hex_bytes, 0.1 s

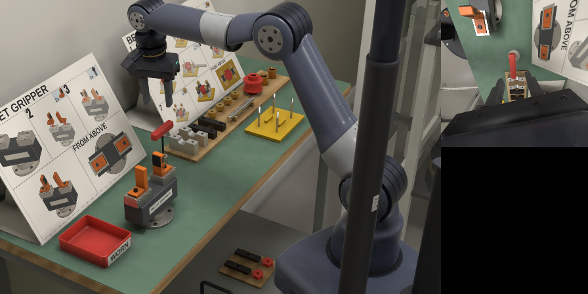R -144 823 1529, 6 100 7, -96 3 29, 46. Base. Camera 1934, 0 53 85, 100 -1 0

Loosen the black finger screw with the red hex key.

8148418257F58498BF94A800800800
